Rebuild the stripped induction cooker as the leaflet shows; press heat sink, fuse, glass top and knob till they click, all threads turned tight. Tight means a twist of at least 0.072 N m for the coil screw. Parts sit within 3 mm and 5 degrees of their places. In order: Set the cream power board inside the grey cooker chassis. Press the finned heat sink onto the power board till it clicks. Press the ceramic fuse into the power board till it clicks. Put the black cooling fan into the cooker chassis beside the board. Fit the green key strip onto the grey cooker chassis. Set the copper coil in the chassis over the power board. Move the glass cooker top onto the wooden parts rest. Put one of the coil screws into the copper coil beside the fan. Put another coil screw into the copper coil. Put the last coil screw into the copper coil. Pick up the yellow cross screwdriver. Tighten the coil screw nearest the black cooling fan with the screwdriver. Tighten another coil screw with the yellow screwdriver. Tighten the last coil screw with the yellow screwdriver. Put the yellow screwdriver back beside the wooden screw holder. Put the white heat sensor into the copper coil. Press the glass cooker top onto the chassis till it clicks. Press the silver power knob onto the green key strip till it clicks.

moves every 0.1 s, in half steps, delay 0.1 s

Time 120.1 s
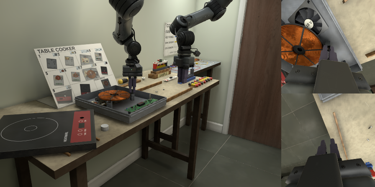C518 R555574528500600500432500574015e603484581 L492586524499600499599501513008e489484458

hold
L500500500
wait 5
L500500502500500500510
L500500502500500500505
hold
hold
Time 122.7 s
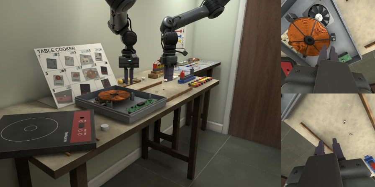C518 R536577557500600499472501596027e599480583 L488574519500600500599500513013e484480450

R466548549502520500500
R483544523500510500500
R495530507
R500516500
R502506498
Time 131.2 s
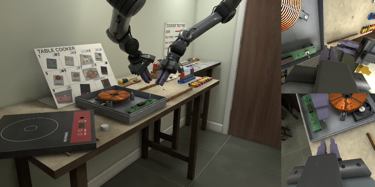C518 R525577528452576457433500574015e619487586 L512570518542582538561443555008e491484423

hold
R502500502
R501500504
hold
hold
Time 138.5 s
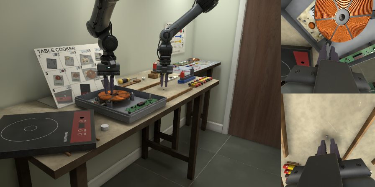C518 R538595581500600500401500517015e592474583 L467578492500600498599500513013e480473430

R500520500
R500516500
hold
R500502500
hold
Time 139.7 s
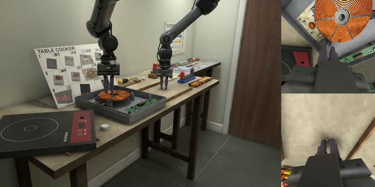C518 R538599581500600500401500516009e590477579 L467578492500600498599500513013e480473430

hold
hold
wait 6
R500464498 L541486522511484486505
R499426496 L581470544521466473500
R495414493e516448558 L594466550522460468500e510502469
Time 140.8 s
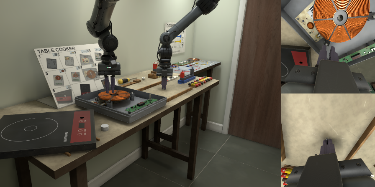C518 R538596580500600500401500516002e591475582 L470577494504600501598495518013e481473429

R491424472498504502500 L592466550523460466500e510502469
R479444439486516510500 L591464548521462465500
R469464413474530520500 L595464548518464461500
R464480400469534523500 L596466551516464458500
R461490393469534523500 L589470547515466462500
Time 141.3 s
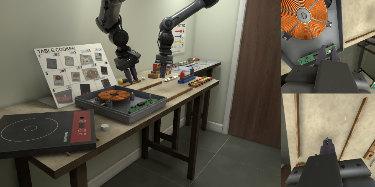C518 R532578566489599489405493532002e600470593 L499566509534589529575456550018e486476420

R459494391468532520500 L557488533508478477500
R459494391468532518500e520540479 L525510517
R457490392466530516500 L507512507502500498500
R459490391465530516500
R462492389463530515500
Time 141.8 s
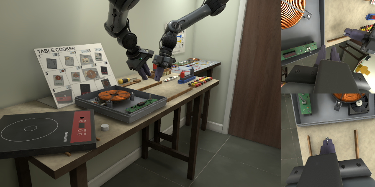C518 R520575536466588467421492561002e606482586 L510565515542582539560443556018e489480420

R464492400465526514500
R477494441480516510500
hold
R500500500
L500500502
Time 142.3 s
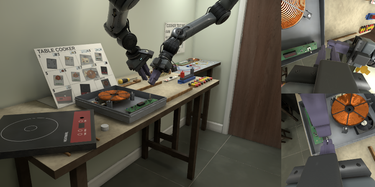C518 R514574519452577457432499574002e609488580 L510565515542582539561443555018e489480420

hold
hold
L505510507
L510520512
L510522512
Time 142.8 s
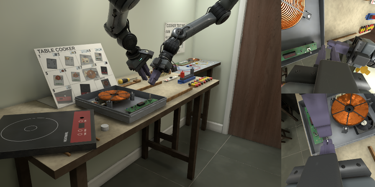C518 R514574519452577457432499574002e609489580 L510566515542582539561443555018e489480420

L508516510500498500500
L505512505
L506510503
hold
R498498500498500500500 L502502502
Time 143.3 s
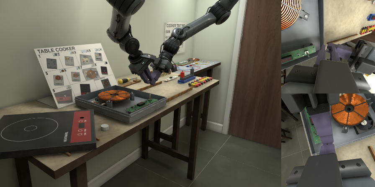C518 R515574519453577457432499574002e609489580 L512570518542582539560443556018e491483423

L502502500500500500482
hold
hold
hold
hold
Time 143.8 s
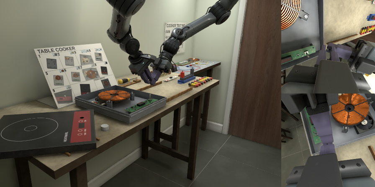C518 R514574519453577456432500573002e609488580 L512570518542582539560443556009e491483423

hold
hold
hold
R498498498500500500514
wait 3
R501500496
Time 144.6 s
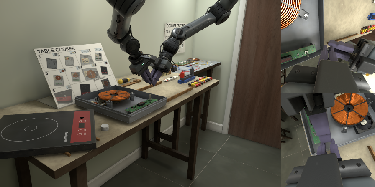C518 R514574519453577457432500574016e609488580 L513570517542582539560443556008e491483423

hold
R507504503
R522514514
R538518534e530494522 L500500502
R556512551e548488535
R546506549e545490531
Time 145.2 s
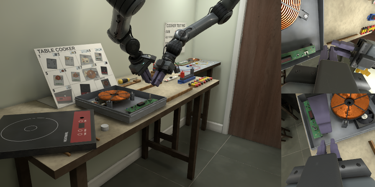C518 R522576526453577457432500574016e615487584 L513570518542582539560443556008e491483423

R524504523e522496514
hold
hold
hold
L453506510495512513500
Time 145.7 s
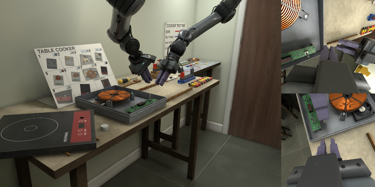C518 R525577529453577456432500574016e618487586 L513570518542582539560443556008e491483423

L405514519489526528500
L383514525488530532500
L388514524488528532500
L391516518486528532500
L390518520486530532500
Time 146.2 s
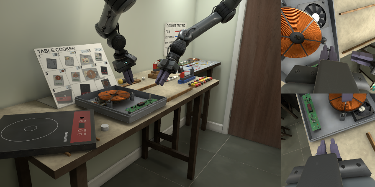C518 R525577529453577456432500574016e618487586 L484574523524595521586469541008e483480443

L388520524484532530500
L390520522483532527500
L396518521483528525500
L405516519483526525500
L433518512488520518500
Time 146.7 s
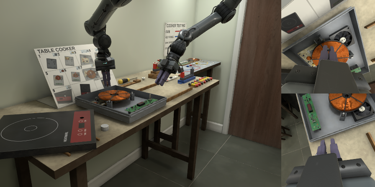C518 R525577529453577456432500574016e618487586 L455580529504600502598496517008e484473472

L470522507494508509500
L494520499
L500510500
hold
hold
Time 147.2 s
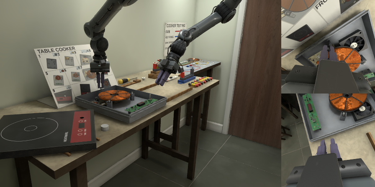C518 R525577529453577456432500574016e618487586 L451583530500600500599500513008e487473480

hold
L502504498
L500508498
L500510498500500498500
L502508498
L502508498
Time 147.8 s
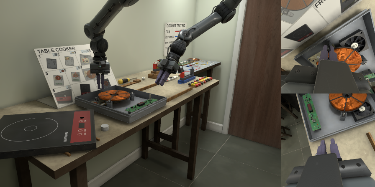C518 R525577529453577456432500574016e618487586 L451585530501600500599499513008e489473482

L500508498
L500508500
L500508500
hold
hold
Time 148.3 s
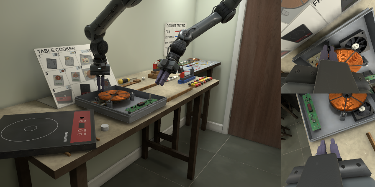C518 R525577529453577456432500574016e618487586 L451587529501600500599499513008e491474485

L500500500500500500510
L500500500500500500506
hold
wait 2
L500490502
L500474502
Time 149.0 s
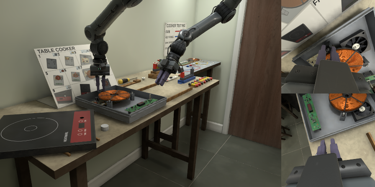C518 R525577529453577456432500574016e618487586 L451586529501600500599499513014e490473484

L498464498
L499460496
L502472498
L502488500
hold
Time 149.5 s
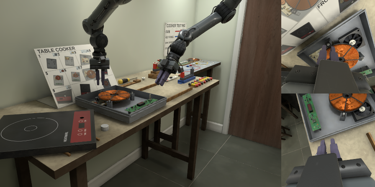C518 R525577529453577456432500574016e618487586 L451578529500600500599500513014e484472475

hold
R500496500
R500480500
R500466500
R500476500
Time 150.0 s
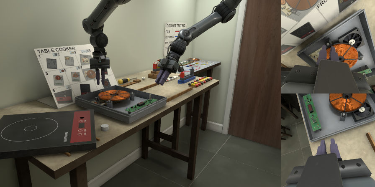C518 R525574529453577456432500574016e619486588 L451578529501600500599499513014e484472474

R500492500
hold
hold
hold
B500499504
B499498512
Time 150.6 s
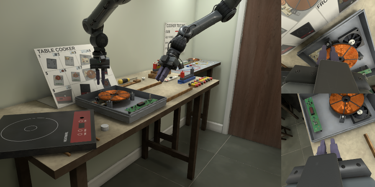C518 R525572529453577456432500574016e619485588 L451578529501600500599499513014e484472475

B498496521
B497494529
B497492536
B496490543
B496489550
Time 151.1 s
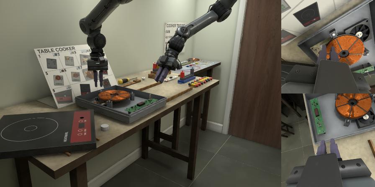C518 R523572522458577452425500566016e610485591 L450578515501600500597499524014e489472462

B495488557
B495487562
B494486567
B494485571
B494484575
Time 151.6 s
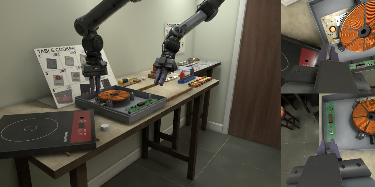C518 R523572506470577443411500546016e589485594 L454578482501600500589499546014e505472438

B494483578
B494483579
B494483579
B494483580
B494483579
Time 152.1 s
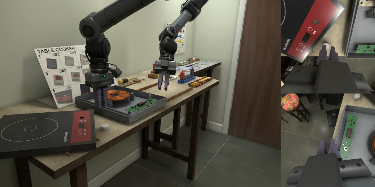C518 R527572488487577437402500520016e569485591 L467578446500600500573499569014e525472420

B494483577
B494484574
B494485571
B494486567
B495487562
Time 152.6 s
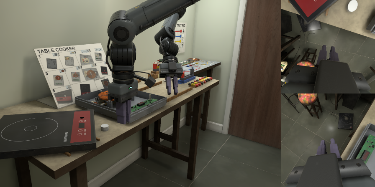C518 R537572471506577436400500491016e547485582 L491578413500600501550499587014e555472405

B496488556
L498500500 B496490550
B496491543
B497492536
B497494528
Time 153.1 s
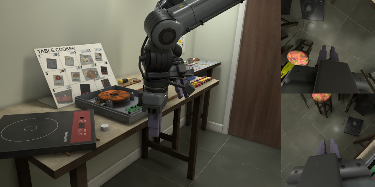C518 R547572460520577439405500469016e531485570 L516578394500600501529499596014e580472400

B498496519
B499498511
hold
hold
hold
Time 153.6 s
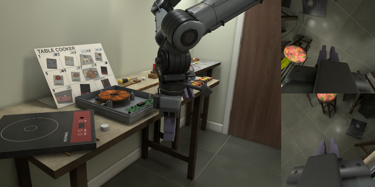C518 R550572458523577440407500464016e529485568 L522578390500600501524499597014e585472400

hold
R479502549506508499521
R459504598514516499500
R451506619518518499500
R454506614516518499500e493468580
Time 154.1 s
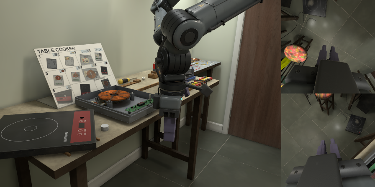C518 R545572469520580443405502470016e529483577 L522578390500600501524499597014e585472400

R453504609514518499500e496464577
R453504611516516501500e501464573
R455506612516516499500e504464568
R455506612516518499500
R452504613516518499500
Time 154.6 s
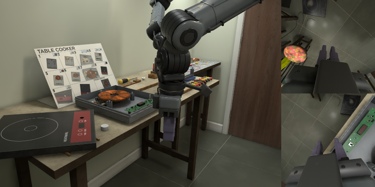C518 R531574504511589455401507489037e529472602 L522578390500600501524499597014e585472400

R454504614516518499500
R452506613516518499500
R454506614516518499500
R453506611516518501500e509462540
R453506611516518503500
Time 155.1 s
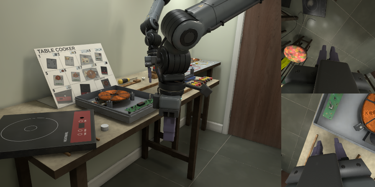C518 R520575533505594466400508506037e532464614 L522578390500600501524499597014e585472400

R453506611513518505500
R454506614513520505500
R452508613513520507500
R453508611513520507500
R453506611513520507500
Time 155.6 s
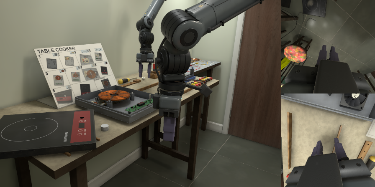C518 R507577564496598479403502525037e537455624 L522578390500600501524499597014e585472400

R452506613513520507500
R454506614513520507500e506482511
R454506614511520506500
R451506611511520506500
R454506614513520507500
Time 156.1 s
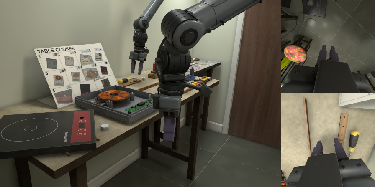C518 R492579599487599494411491545037e540450628 L522578390500600501524499597014e585471400

R454506614513520507500
R458506604513518507500
R474514562507510503500
R492522519
R500516498
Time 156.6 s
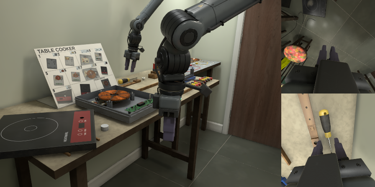C518 R483582624483598505419483556037e540454626 L522578390500600501524499597014e585472400

hold
hold
R494524499502502500500
R489548496
R489556494
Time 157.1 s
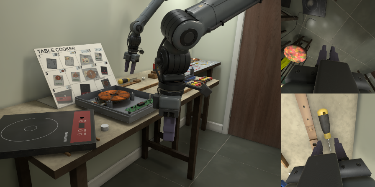C518 R482585624483598506419483556037e539456625 L522578390500600501524499597014e585471400

R492550500
R493538503
R496524501
R498512502
hold
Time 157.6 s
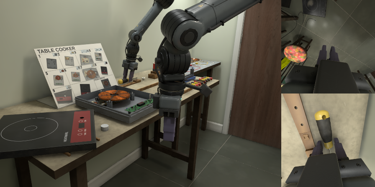C518 R480597623483598506419483556037e537468614 L522578390500600501524499597014e585472400

hold
hold
R498500500500500500463
hold
hold
hold
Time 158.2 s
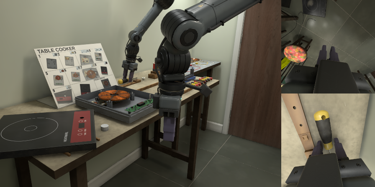C518 R480598623483598506419483556037e536468614 L522578390500600501524499597014e585472400

hold
hold
hold
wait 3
R500462500e498458532
R500422500
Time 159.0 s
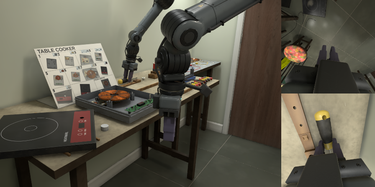C518 R480598623483598506419483556027e536468614 L522578390500600501524499597014e585472400

R499406504
R502410500
R500410498
R500416498
R500448500
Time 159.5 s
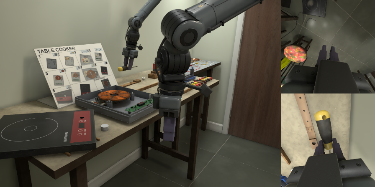C518 R480574623483598506419482556027e540449629 L522578390500600501524499597014e585472400

hold
R500500498
hold
hold
R500490500e498488500 L500490500e500490502
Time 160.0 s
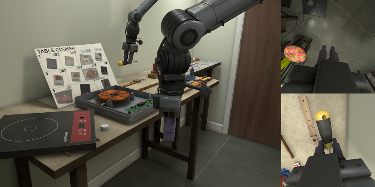C518 R480567623483598506419483556027e542444631 L522578390500600501524499597014e585472400

R500476500e498474500 L500476500e500474502
R498460500e500462500 L498460500e500462498
R498450500e502454502 L500450500e505458493
R500450500e502454502 L500452500e505456495
R500456500e502458502 L500458500e500458498
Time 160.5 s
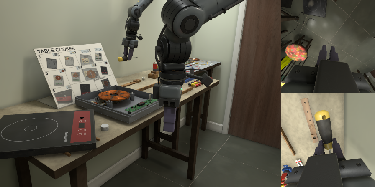C518 R480558623483598506419483556027e542434632 L522568390500600501524499597014e586462399

R500462502e500462500 L500462500e500462500
R500466500e500464500 L500464500e500462502
R500472500e497468495 L500472500e494464509
R500486500e497482495 L500486500e494478509
hold
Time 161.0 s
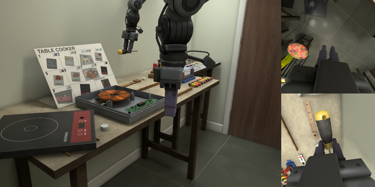C518 R480549623483598506419483556027e542426632 L522559390500600501524499597014e585453400

hold
hold
hold
hold
B500501496
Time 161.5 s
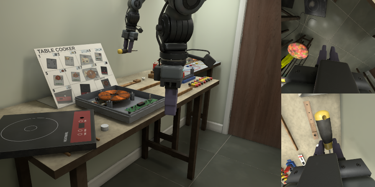C518 R480549623483598506419483556027e541425631 L522559390500600501524499597014e585453400

B501502488
B502503478
B503504469
B504506461
B504507454
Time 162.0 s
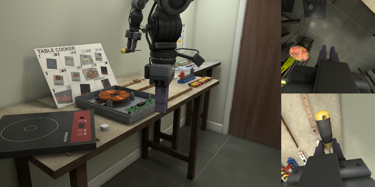C518 R489548632483598507424483562027e553425636 L513559396500600501531499595014e574453402

B505508447
B506509440
B506510434
B507510429
B507511426
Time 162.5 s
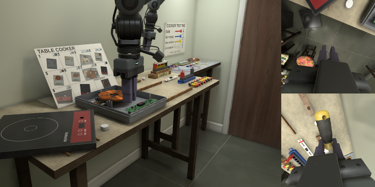C518 R518548653486598511440483578027e583425643 L488559418501600501552499585014e548453410

B507511423
B508511422
B508511421
B508512422
B507512422
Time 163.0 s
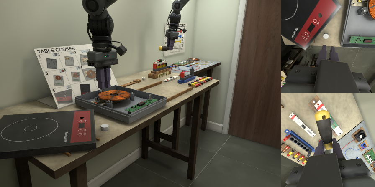C518 R563548671489598515466483592027e623425641 L465559456501600500575499566014e519453430

B507511425
B507510429
B507509434
B506509440
B505508447
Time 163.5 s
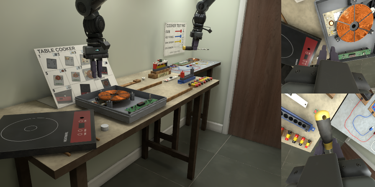C518 R608548674494598517492483598027e656425630 L454559494501600500590499543014e500453454

B504507454
B503505461
B503504469
B502503478
B501502488
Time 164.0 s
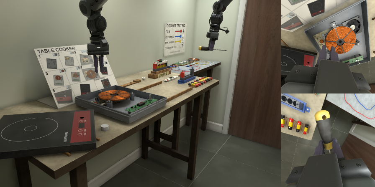C518 R631548670496598518507483598027e670425621 L453559515501600500596499529014e493453466

hold
hold
hold
hold
R467502459495492503500 L509464496
